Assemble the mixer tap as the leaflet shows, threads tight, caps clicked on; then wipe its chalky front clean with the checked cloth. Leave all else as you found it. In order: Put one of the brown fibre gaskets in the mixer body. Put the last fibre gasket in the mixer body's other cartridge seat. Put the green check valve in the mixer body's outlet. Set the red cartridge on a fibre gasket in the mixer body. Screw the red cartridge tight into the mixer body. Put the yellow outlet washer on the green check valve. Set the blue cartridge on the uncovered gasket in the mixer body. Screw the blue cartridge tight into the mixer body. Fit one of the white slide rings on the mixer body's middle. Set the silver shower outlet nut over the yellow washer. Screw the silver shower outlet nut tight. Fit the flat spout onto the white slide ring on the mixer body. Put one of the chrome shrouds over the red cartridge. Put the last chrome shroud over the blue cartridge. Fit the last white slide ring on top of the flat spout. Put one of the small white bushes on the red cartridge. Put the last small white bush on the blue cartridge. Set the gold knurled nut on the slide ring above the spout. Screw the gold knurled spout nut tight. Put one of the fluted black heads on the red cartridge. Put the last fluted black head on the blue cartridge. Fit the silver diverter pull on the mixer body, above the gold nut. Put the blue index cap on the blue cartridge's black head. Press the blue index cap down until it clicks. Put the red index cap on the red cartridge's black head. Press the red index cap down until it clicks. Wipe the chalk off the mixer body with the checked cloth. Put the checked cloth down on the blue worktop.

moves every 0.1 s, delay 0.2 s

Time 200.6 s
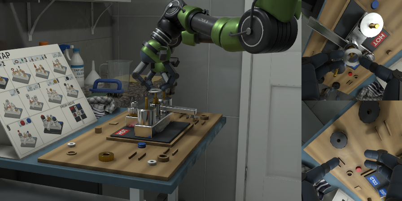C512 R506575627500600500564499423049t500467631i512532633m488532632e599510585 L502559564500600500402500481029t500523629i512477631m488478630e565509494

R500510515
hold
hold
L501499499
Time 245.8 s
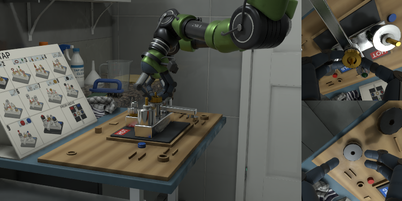C512 R505581636500600500564500423050t500466631i512533632m488533632e595509589 L502565564501600501413502450028t500524628i512478630m488479630e563508499

L501499498501574502500t500491496i500508497m500506498
L500498498502556502500t500496498i500504499m500503499
L500498498502531503500t500501500i500499500m500499500
L500499498501496502500t500502500i500498500m500498500
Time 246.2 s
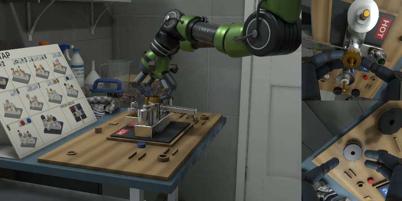C512 R505581636500600500564500423050t500466631i512533632m488533632e595509589 L502565564502600499405503531028t500524628i512478630m488479630e568511489

L500499498500465501500t500502500i500497500m500497500
L500499499500443501500t500503500i500496500m500496500
L500499500500432501500i500497500
L500499501500428502500
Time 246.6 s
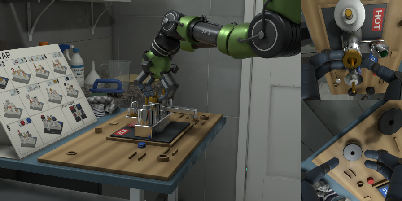C512 R505581636500600500564500423050t500466631i512533632m488533632e595509589 L503565564501600499409501542033t500527629i512476630m488477630e569511487

L499498501500426502500t500499500i500502500m500501500
L500498500500426501500t500496500i500505500m500505500
L500498500499427501500
L500498499499444500500t500496500i500504500
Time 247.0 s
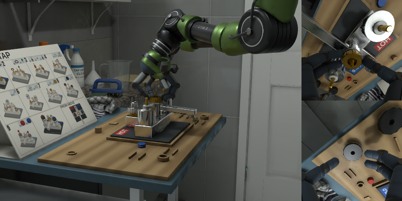C512 R505581636500600500564500423050t500466631i512533632m488533632e595509589 L502565564501600500405501468038t500529629i512474630m488474630e565509496

L500498499498469500500t500499499i500501499m500500499
L501499499499504500500t500493497i500504498m500503498
L501499499500536500500t500488494i500508496m500507496
L501499499500559500500t500490495i500507497
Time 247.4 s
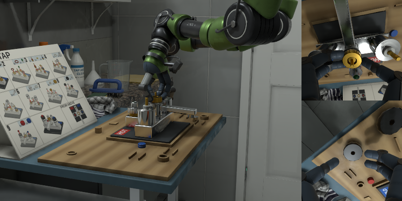C512 R505581636500600500564500423050t500466631i512533632m488533632e595509589 L502565564500600500445500416031t500526629i512478631m488478630e558506505

L501499499500570500500t500490495i500508497
L501498498500575500500t500489494i500509496m500507497
L501498498500576501500
L501498498501576501500t500487494i500511496m500509497
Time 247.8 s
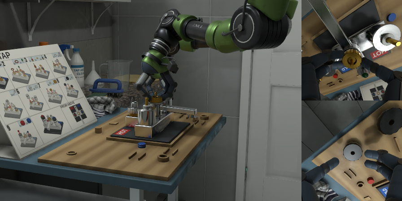C512 R505581636500600500564500423050t500466631i512533632m488533632e595509589 L502565564501600500412501452029t500524628i512478630m488479629e563508499

L501498498501574502500t500488495
L500498499502558502500t500494498i500505498m500504499
L500498499502534502500t500500499i500499500m500499500
L500499499502500502500t500501500i500498500m500498500
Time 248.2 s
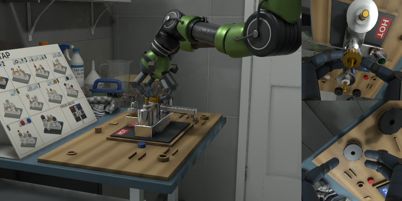C512 R505581636500600500564500423050t500466631i512533632m488533632e595509589 L503565564502600499405503532028t500524628i512478630m488480630e568511488

L500499499501468501500t500503500i500497500m500497500
L500499499500445501500i500497500m500497500
L500499500500432501500
L500499500500427501500t500501499
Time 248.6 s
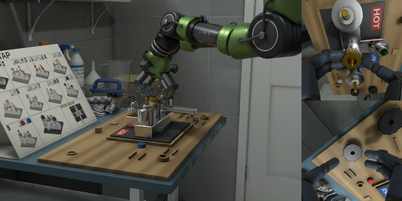C512 R505581636500600500564500423050t500466631i512533632m488533632e595509589 L502565564501600500412501547032t500526628i512476631m488478630e570511486

L500498501500425501500m500499499
L500498500500425501500t500497501i500505500m500503501
L500498500499425501500t500497502
L500498499498438501500t500497502i500504500
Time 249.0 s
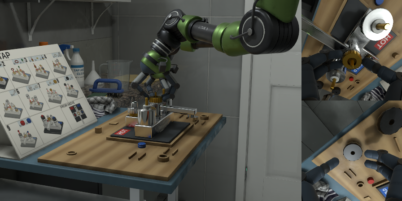C512 R505581636500600500564500423050t500466631i512533632m488533632e595509589 L502566564501600501404501473036t500528628i512474631m488475630e565509495

Lt500499500i500500499m500500499
L501499499499496500500t500495497i500503498m500503498
L501499499500531499500t500490494i500507496m500507496
L501499499500556499500t500488493i500509496m500509496
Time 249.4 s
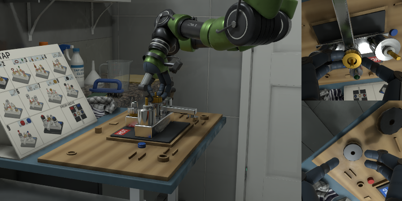C512 R505581636500600500564500423050t500466631i512533632m488533632e595509589 L502565564500600500444500417031t500526630i512478631m488478631e559506505

L501499499500569500500t500487494i500511496m500509497
L501498499500574501500
L501498499500575501500
L500498498501575501500
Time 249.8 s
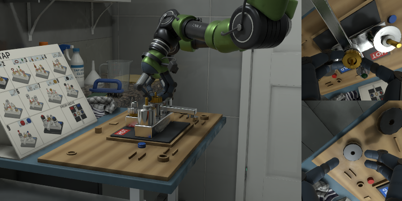C512 R505581636500600500564500423050t500466631i512533632m488533632e595509589 L502566564501600500414501449028t500524628i512478630m488479629e563508499

L500499499501574501500
L500498499502562502500t500493497i500506498m500505498
Lt500499500i500501500m500501500
L500499499502507502500t500502500i500499500m500499500
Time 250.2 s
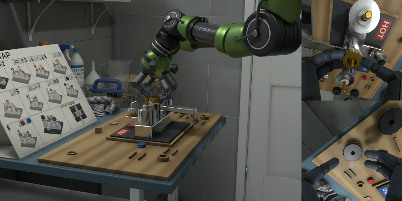C512 R505581636500600500564500423050t500466631i512533632m488533632e595509589 L503565564502600499404503529028t500524628i512479630m488480630e568511489

L500499499501474501500t500503500i500497500m500497500
L500500499500450500500t500503500i500496500m500496500
L500499500500435501500
L500499500500428501500t500502500
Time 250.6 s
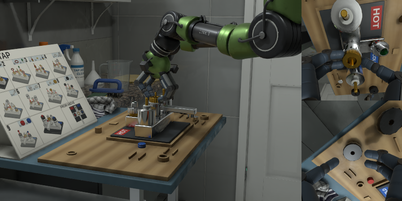C512 R505581636500600500564500423050t500466631i512533632m488533632e595509589 L502565564501600500413501549032t500527629i512477631m488478630e570511486

L500498501500425502500t500501500i500497500m500497500
L500498500499424501500t500496501i500505500m500504500
L500498500499424501500t500496501i500505500
L500498499499434501500t500496501
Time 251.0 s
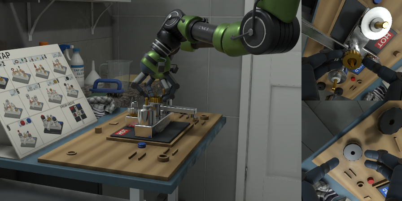C512 R505581636500600500564500423050t500466631i512533632m488533632e595509589 L502566564501600501403501477038t500529629i512474631m488475630e565510494

L500498499499457500500t500499500i500500499m500499500
L501499499499489500500t500495497i500503498m500502499
L501499499499524500500t500490494i500507497m500506497
L501499499500551500500i500507497
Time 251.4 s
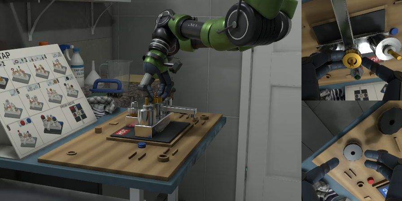C512 R505581636500600500564500423050t500466631i512533632m488533632e595509589 L502565564500600501443501418031t500526630i512478631m488478630e559506505

L501499499500567500500t500491496
L501499499500573500500t500490496i500508497m500506498
L501498498500576501500t500489495m500507497
L501498498500576501500i500509497
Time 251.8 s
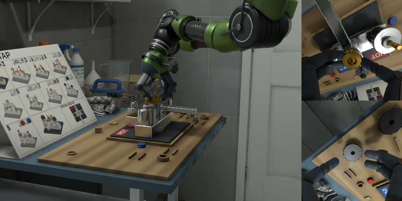C512 R505581636500600500564500423050t500466631i512533632m488533632e595509589 L502566564501600501416501445029t500524628i512478630m488479630e562508500

L501498498501575502500t500488494i500510496m500509496
L500498499502567502500t500488495m500508497
L500498499502546502500
Lt500489495
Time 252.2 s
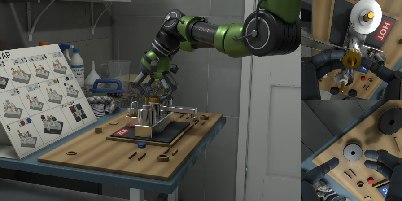C512 R505581636500600500564500423050t500466631i512533632m488533632e595509589 L502566564502600499403503525028t500524628i512478630m488479630e568511489

Li500509496
L499498499501503501500t500490496
Lm500507497
hold
